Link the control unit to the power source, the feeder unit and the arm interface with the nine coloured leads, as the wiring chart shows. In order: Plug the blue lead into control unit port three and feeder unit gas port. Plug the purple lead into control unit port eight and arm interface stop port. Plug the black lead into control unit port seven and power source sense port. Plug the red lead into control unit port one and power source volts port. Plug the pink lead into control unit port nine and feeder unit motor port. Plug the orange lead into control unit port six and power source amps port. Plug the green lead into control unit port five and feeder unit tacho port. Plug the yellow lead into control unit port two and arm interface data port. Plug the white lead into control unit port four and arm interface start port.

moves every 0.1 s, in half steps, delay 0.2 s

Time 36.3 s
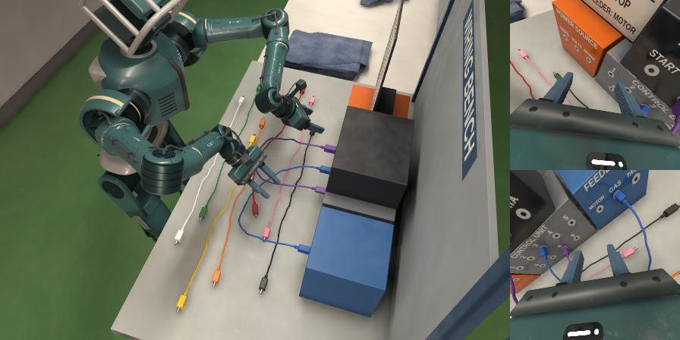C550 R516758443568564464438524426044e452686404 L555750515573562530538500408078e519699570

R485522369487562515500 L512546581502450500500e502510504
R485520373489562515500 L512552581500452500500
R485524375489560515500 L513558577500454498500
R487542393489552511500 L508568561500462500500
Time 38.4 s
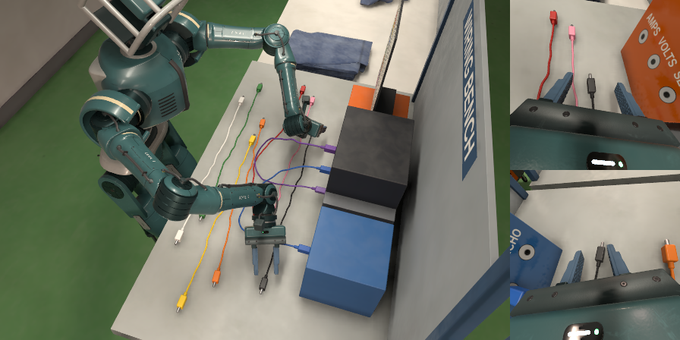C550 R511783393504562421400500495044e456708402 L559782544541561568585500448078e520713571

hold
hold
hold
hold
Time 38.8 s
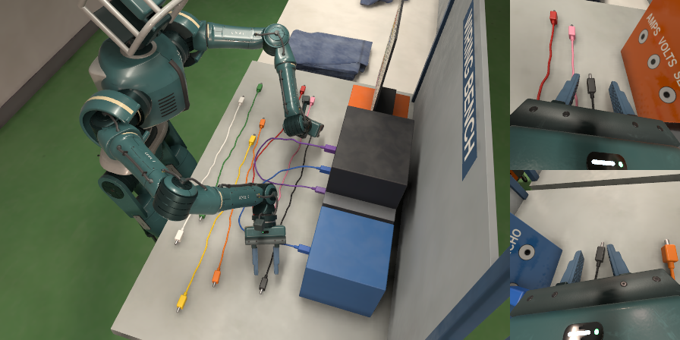C550 R511783393504562421400500495044e456708402 L559782544541561568585500448051e520713571

hold
hold
R498512494 L502512504
R497532484e493530491 L507534515500498500500
R495544480e490542493 L509548519e498514502
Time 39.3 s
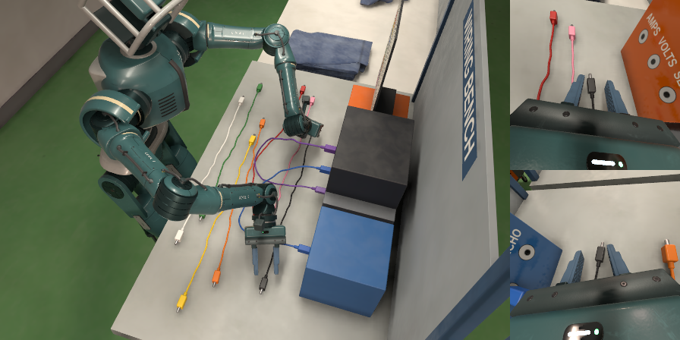C550 R511783393504562421400500495044e456708402 L559782544541561567585500448039e520714571

R495546486 L505546510e498526496
R497534492 L502534502e498522494
R500516498 L500516500e500512496
hold
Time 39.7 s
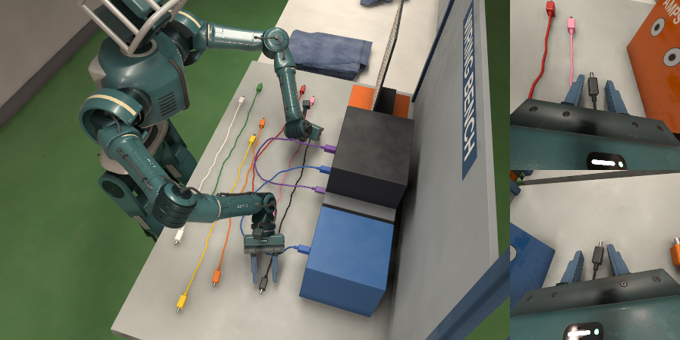C550 R510791390504562421400500495044e455714401 L560790547540561568586500449039e520718570

hold
R500500498500502500460 L500498500500500500462
R500500498500502500460 L500500500
R500500500500500500460
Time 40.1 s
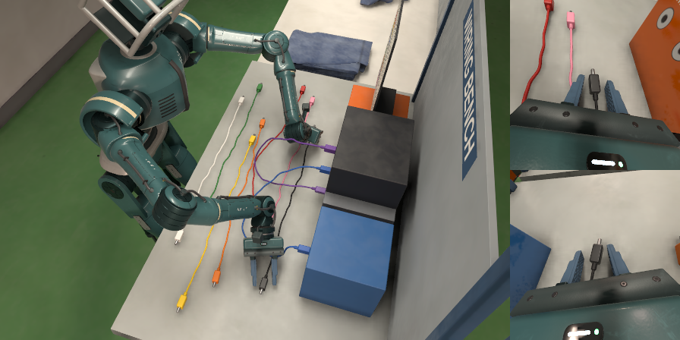C550 R510793390504562421400500495044e455716401 L560792547540561568586500449039e520719570

hold
hold
hold
hold
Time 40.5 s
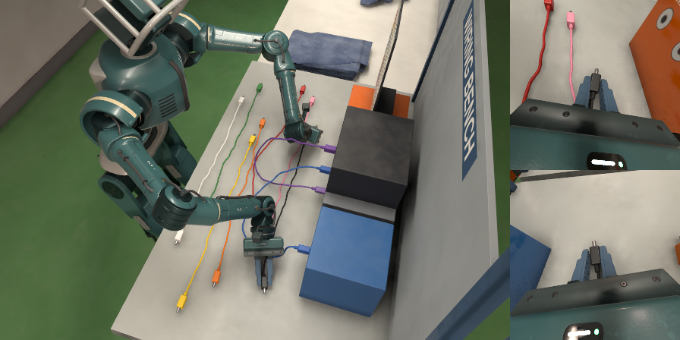C550 R510793390504562421400500495018e455716401 L560792547540561568586500449017e520719570

hold
R498472500500502500500 L493474489498498500500
R496446502500504500500e491464491 L485450481498496500500
R492440503502504500500 L481442485500496500500
R484450505500506500500 L478452493
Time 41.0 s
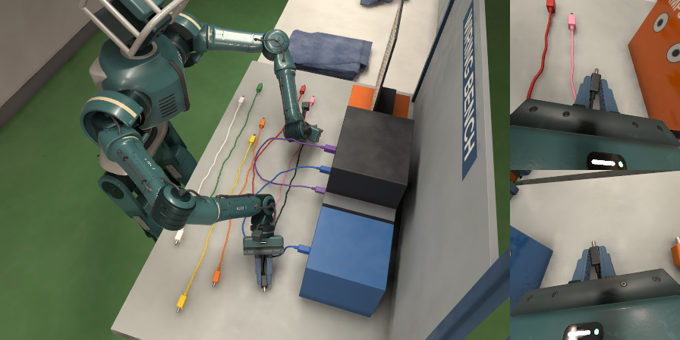C550 R510789390504562421400500496017e455715401 L559789546540562568586500450017e520718570

R469462512500510500500 L474462504500498500500
R450470525500512500500e490492495 L467466514e501468518
R425476537500514502500e477488486 L456472521e499458518
R407480548500516502500e477492484 L450476527e496464524
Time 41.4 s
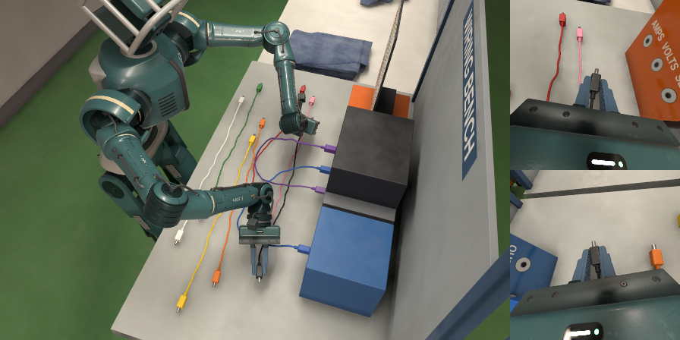C550 R505779392499562422400501501017e451708399 L554779545539562568587500451017e520712572

R404484554500514500500 L448480530e496464524
R408490562500510500500 L449482537e494464524
R417494574e512492507 L452486553502502502500
R426496589500502502500e546472531 L459488573502504502500
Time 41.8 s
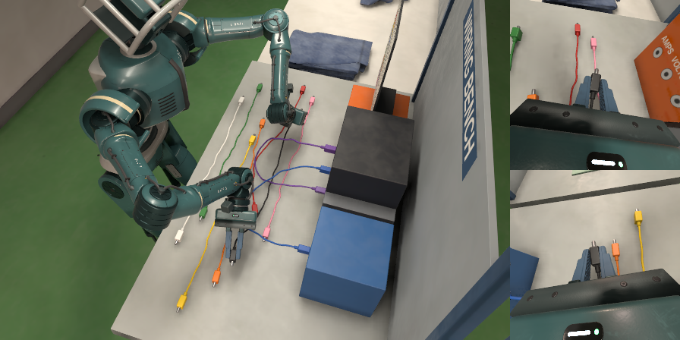C550 R485775403492562422401501511017e446707395 L543774551539562568587499451017e520703576

R438496608500498502500e584458566 L471492596500508500500
R452496621e604456593 L482492613500512500500
R476494621500494502500e608454618 L500488612500514500500e449494627
R498494618500490502500e595454635 L517490605500514502500e439506630
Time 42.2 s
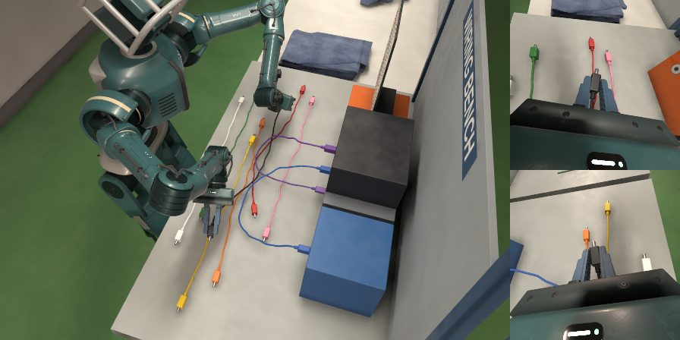C550 R470773427493562422400501510017e461699407 L534771571543562566584500445017e514697597

R516488619500478502500e578452646 L531488604502514502500e419528635
R526484624502466500500e558452652 L537486605500518500500e395550633
R531482626502458500500e536450653 L535486597500520498500e388556615
R536480625500454500500e519464636 L533486578502520498500e400550585
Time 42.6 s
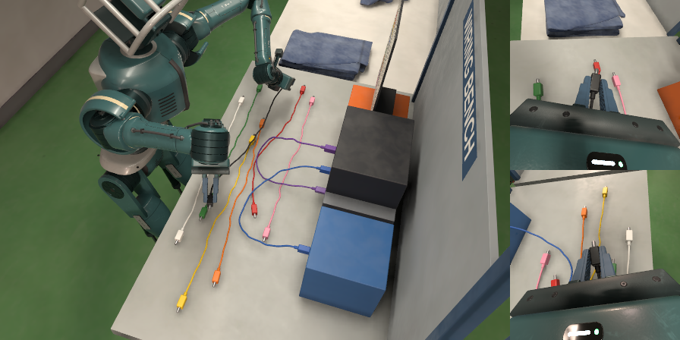C550 R471771449503562421400500497017e475692430 L539769591549563561578500437017e503699619

R546480619500450502500 L536486553502522500500e422536555
R558476614500446504500 L544486529500522500500e450520533
R575474609500442506500 L555488512500524500500e473510516
R587476604497440508500 L560492500500526500500
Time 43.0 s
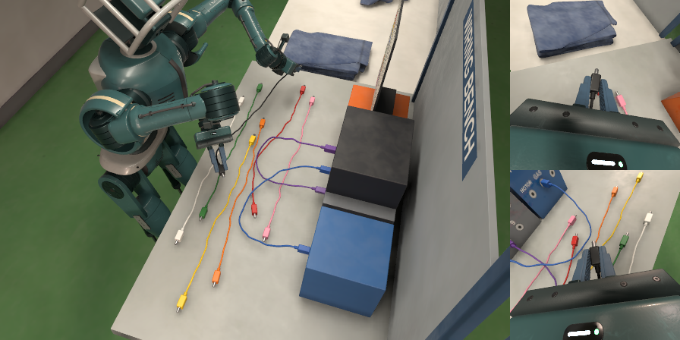C550 R480767476529562427407499463017e480685459 L546766606558562552567500426017e481710639

R596484595493438508500 L559494486500528500500
R600494587491440507500e500502524 L552496468500532500500
R611500578489440509500e505514510 L541500435500534500500
R620504566485442509500e517540485 L529500402498536500500
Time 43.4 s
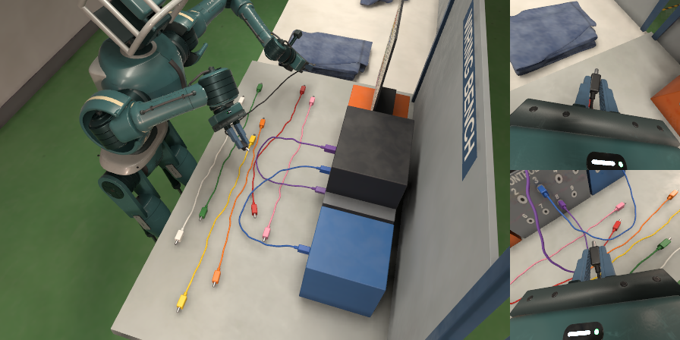C550 R498762497554562443432492427017e479682470 L559764606567562540551501414017e478711641

R616510534483454509500e520552469 L520502381498540500500
R606516501483470507500e519558461 L513506371500542500500
R598530479481480507500e517564461 L506512360500546500500
R593544464481486507500e514572467 L500514352500548500500e562498444
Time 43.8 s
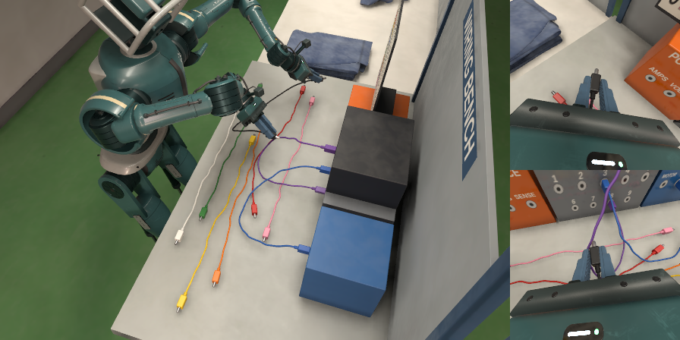C550 R522764508567561458463478410017e482689469 L565765584576562519524500403017e486708636

R586548452486492503500e510566469 L498518354498546502500
R578548443 L497520362498544502500
R567544432498498500500 L498516378498538500500
R557538428 L503516398500530500500
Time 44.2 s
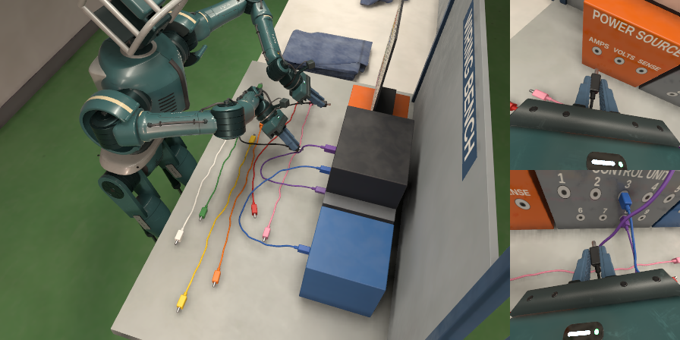C550 R541773501568559457472467410017e485703462 L566768553578562492490500400017e500707624

R548534437 L513516431500518500500
R541528455 L521514459498508500500
R530518472 L519512479498504500500
R521512481 L515508489500502500500
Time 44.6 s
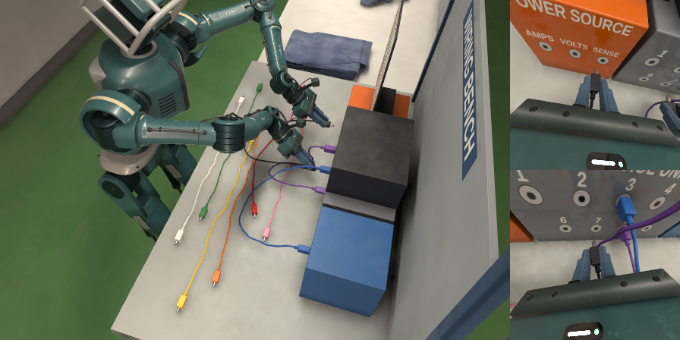C550 R553781488569559457472466410017e485709455 L568771533575562478472500404017e509707612

R511506489 L507504492
R504504494e500510498 L502502498
Re500512496
hold
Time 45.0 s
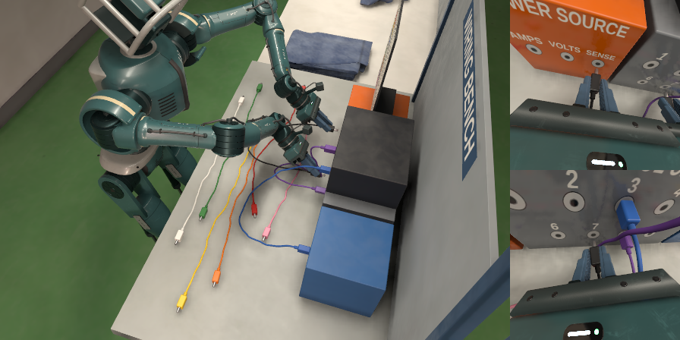C550 R557783484569558457472466410017e485712454 L571773531575562477470500404017e511708609

hold
L502500500
hold
hold
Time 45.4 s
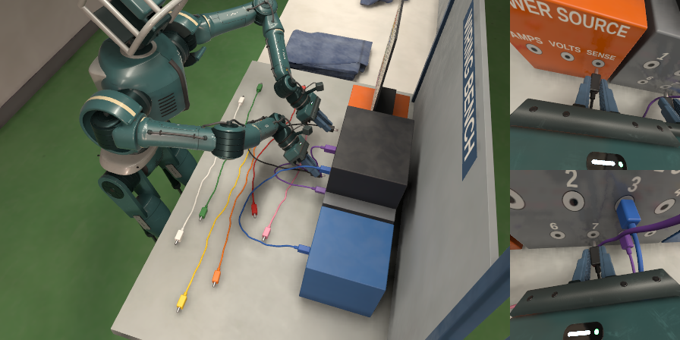C550 R557783484569558457472466410017e485713453 L571773531575562477471500404017e511709609

R504498498 L502498498
R506496496 L504498496
R510496495 L510498495
R512498495 L514498495
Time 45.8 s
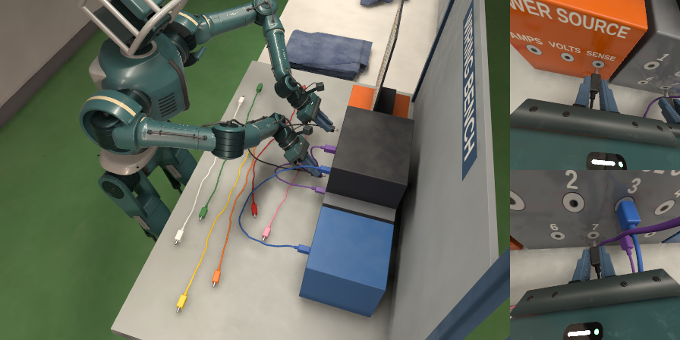C550 R557783484569559457472466410017e485713453 L572773531575562477471500404017e511708608

R510500497 L516500495
R508500499 L521500493
R510500497 L529500490
R514502495 L537502489
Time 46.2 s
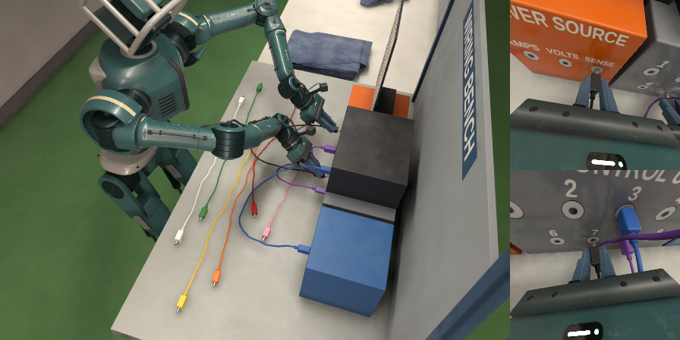C550 R559783483569558457472466410017e485713453 L574773530575562477470500404017e512708607

R521502493 L529502492
R525502492
R531500492 L512500497
R531498492 L506500500
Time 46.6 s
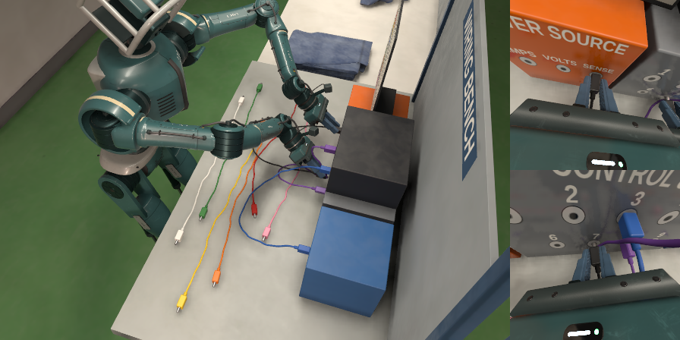C550 R561783482568559457472466410017e485714454 L577773529574563477471500404017e513708604

R529498490 L504500498
R525500490 L504500498
R517500493 L502500498
R506500496 L500500500
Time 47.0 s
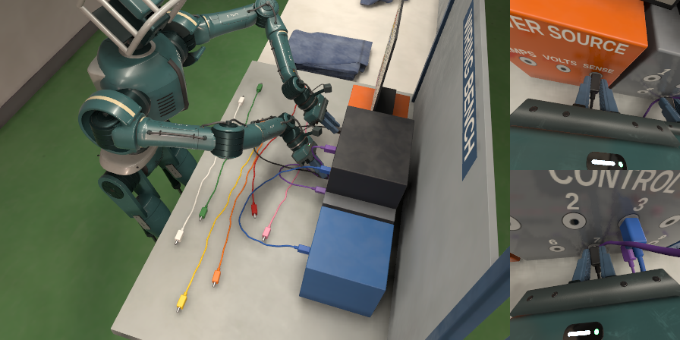C550 R563783482566560456472466411017e485715455 L577773529575562477471500404017e513708605

R504500498
L500500500
hold
hold
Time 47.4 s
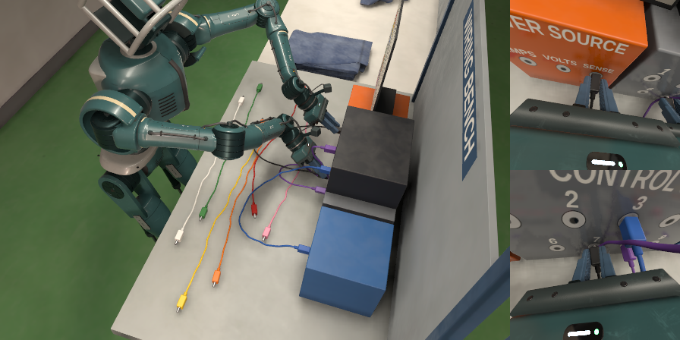C550 R562783482568559456472466410017e485714454 L577773529575562477471500404017e513708605

R516498495
R527498492
R531498490
R535500488
hold
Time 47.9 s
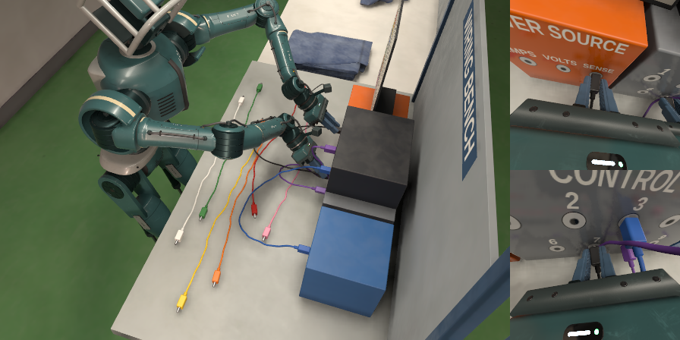C550 R563783482566560456472466411017e485715455 L577773529575562477471500404017e513709605

R531500488 L498500500
R519500493
R506500496
R504500498
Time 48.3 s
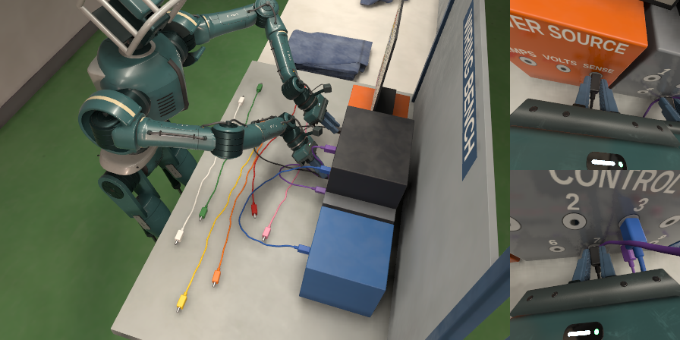C550 R563783482566560456471465411017e485715455 L577773529575562477471500404017e513709605

hold
hold
R496500502
R484500505e500490496
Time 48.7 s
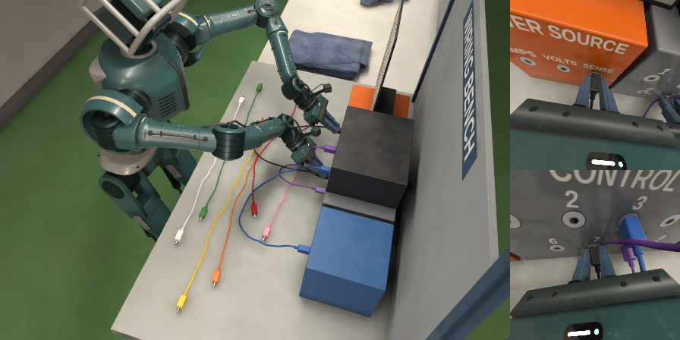C550 R562783482568559456472466410017e485715454 L577773529575562477471500404017e513709605

R479500507e500488498 Le500492500
R481498507
R492500501
R496502498
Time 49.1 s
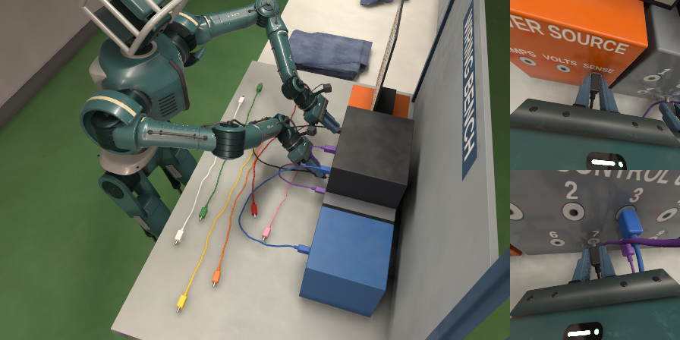C550 R559783483569558457472466410017e485713453 L577773529575562477470500404017e512708605

R497510492
R495518484
R492524475
R490526473
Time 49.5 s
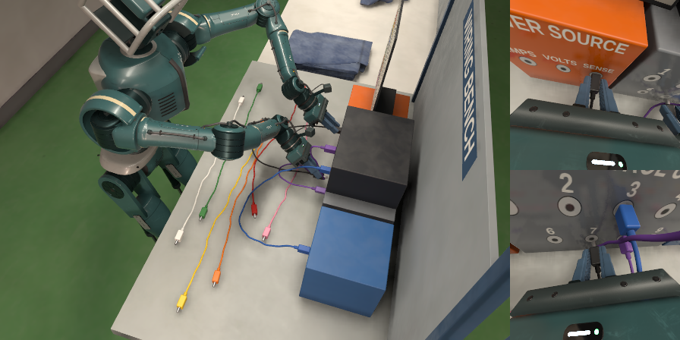C550 R558784482569558457472466410017e485713453 L577773529575562477471500404017e513708605

R495518482
R498504496
R501486512
R504470524
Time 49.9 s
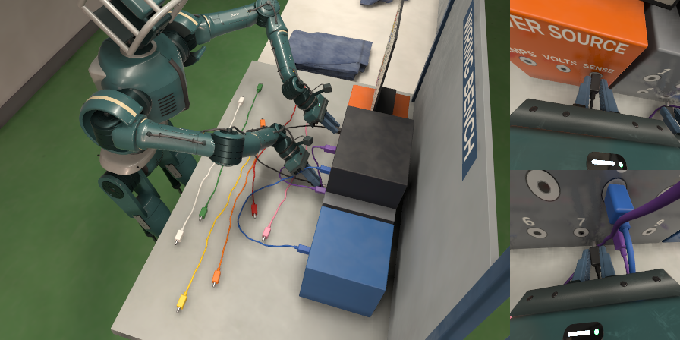C550 R557788478569558457472466410017e484715449 L577773529575562477471500404017e513708605

R504470528
R502480524
R501492514
R500498506
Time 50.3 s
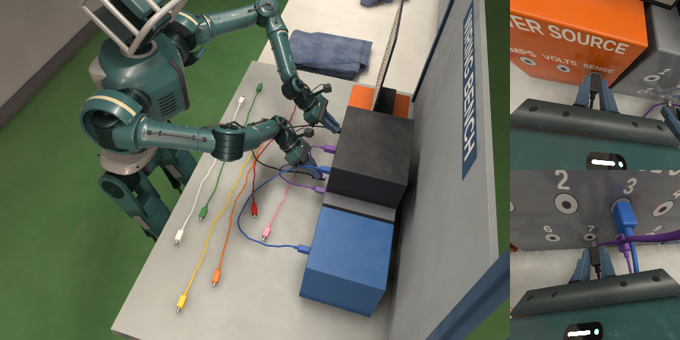C550 R558783482569559457472466410017e484713452 L577773529575562477471500404017e513708605

hold
hold
hold
R490500501
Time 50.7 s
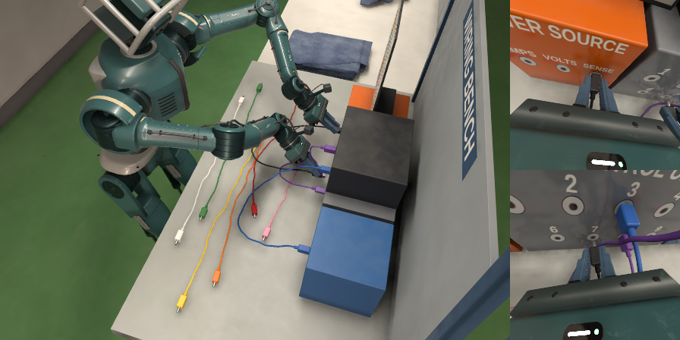C550 R558783484569558457472466410017e485713453 L577773529575562477471500404017e513708605

R482500505
R481498507
R486498505
R490500503
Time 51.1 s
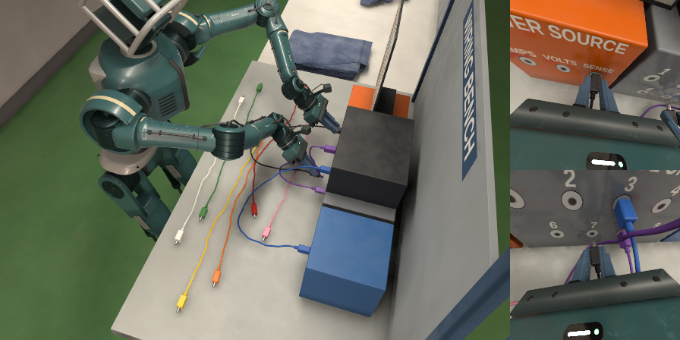C550 R555783484569558457472466410017e484712452 L577773529575562477471500404017e513708605

hold
hold
hold
hold
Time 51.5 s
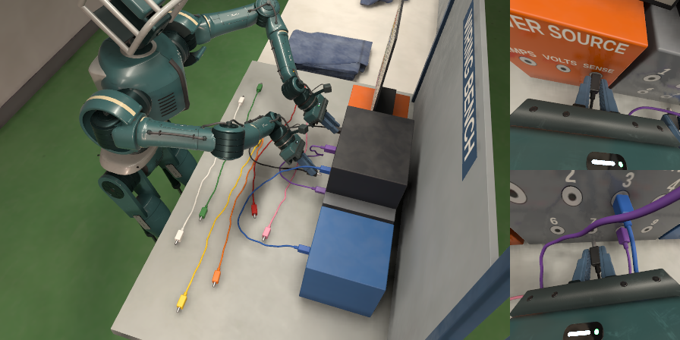C550 R553783485569558457472466410017e484712452 L577773529575562477471500404017e513708605

hold
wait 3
R504500498
R521500493
R537500489
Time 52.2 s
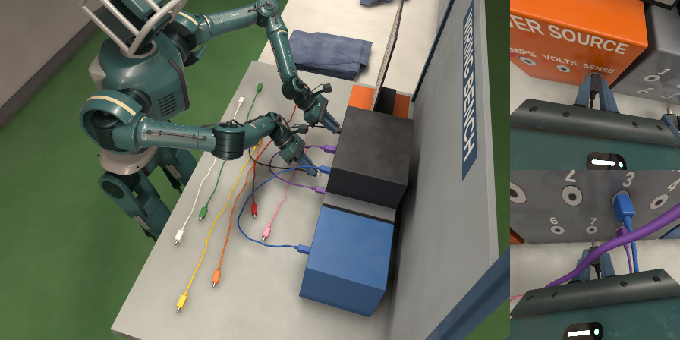C550 R554783485569558457472466410017e484712452 L577773529575562477471500404017e513708605

R531498490
R514498495
R510500497
R514500495
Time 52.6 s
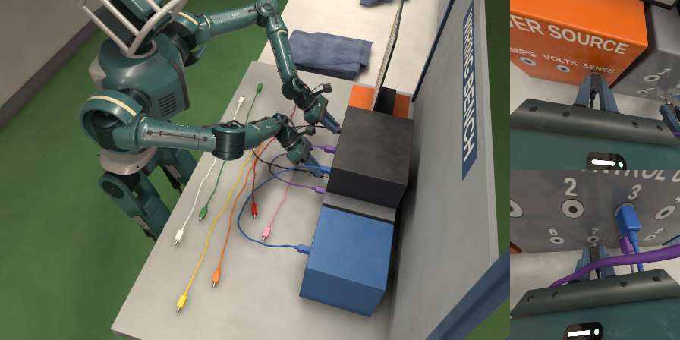C550 R559783483568559457472466410017e485713453 L577773529575562477471500404017e513708605

R516500495
R522498494
R527498492
R529498490
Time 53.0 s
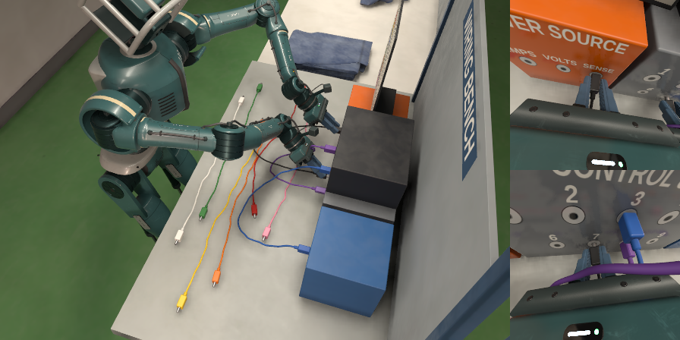C550 R562783482568559457472466410017e485714454 L577773529575562477471500404017e513708605

R525498492
R519498493
R510498497
R500498498e502490500
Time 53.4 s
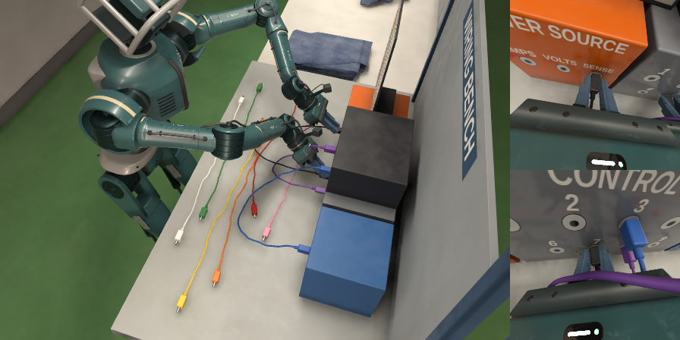C550 R563783482567560456472466410017e485715455 L577773529575562477471500404017e513708604

R498498500e500490498
hold
hold
R500498500500500498519 L500500502500500500519
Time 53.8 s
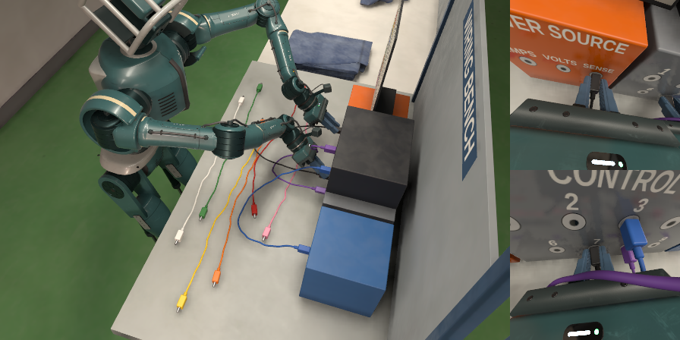C550 R563783482568559457472466410017e485714454 L577773529575562477471500404017e513708605

hold
hold
hold
R496498502 L498498500
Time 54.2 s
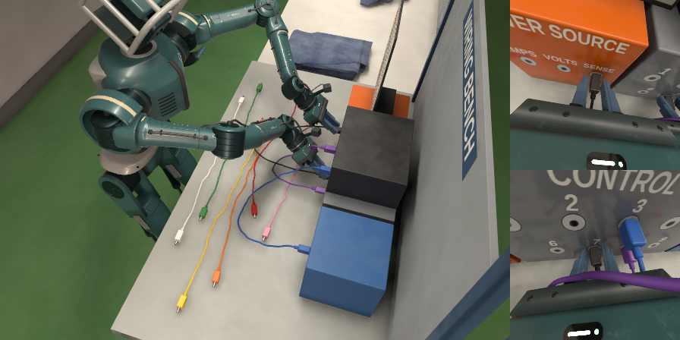C550 R563783482569558457472466410035e485714454 L577773529575562477471500404032e512708605

R481486513 L488490503
R462468525 L477480508
R441452536 L462470521500494500500
R429442543 L455470539500486500540
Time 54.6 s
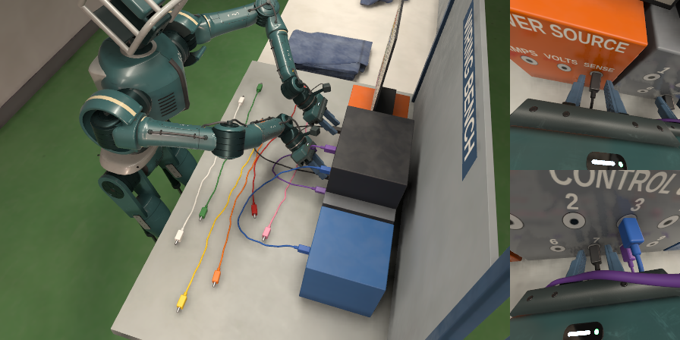C550 R561781483569558457472466410036e485713454 L576772529575562477471500404036e512707606

R424436549498500502500 L464484562500474500540
R422436549 L477502579500462500538
R422436549e495452518 L484516587500456500500
R421438543502506500500 L486520587502454498500
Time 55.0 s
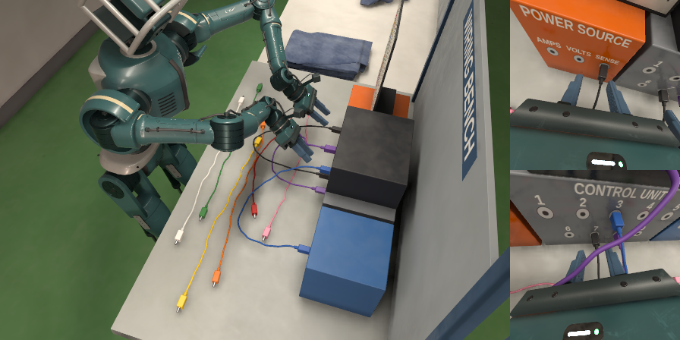C550 R545767493569558457473466410036e484701454 L567767540578562488484500401054e507706614

R415452518506522494500 L488520587502452498500e495508508
R410468492513538489511e497478514 L486520585500454500500
R418488468515550485500e493466516 L486520585500454500500
R427502453517556485500e489458515 L486520585500454500500
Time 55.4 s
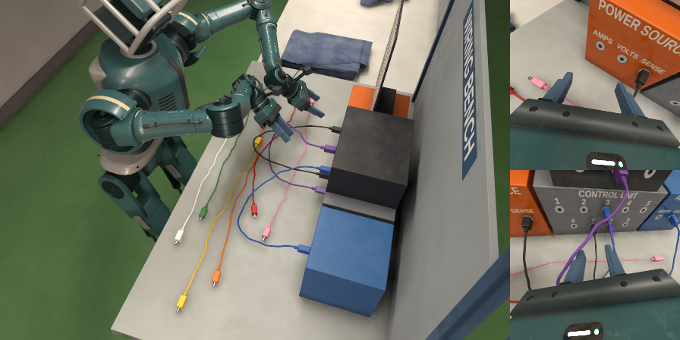C550 R530756500567558454466469411036e483695456 L564771556578562512515500401078e506708617

R431510447519558485500e487456513 L486520585500454500500
R434516445519558485500e487460509 L484520585500454500500
R435538449517556485500e498494500 L482520585502456500500
R441564456515550487500e511534493 L482520583502456500500
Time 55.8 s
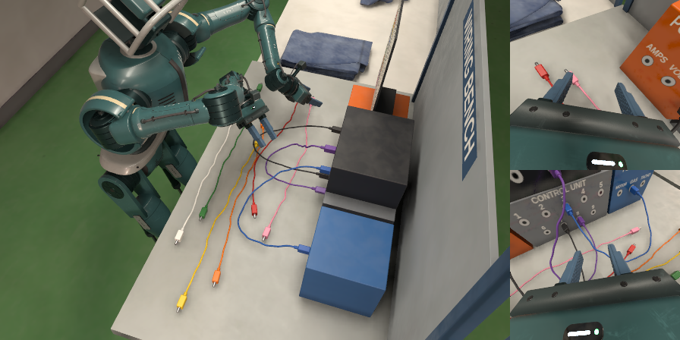C550 R512756489551559437428488431047e480685459 L560776577568562540551500414078e503711620

R464592471511532493500 L485518579500456500500
R487606489504514496500 L483518571500460500500
R496586500 L486514555502470500500
R500556502e508544507 L492508536502480500500
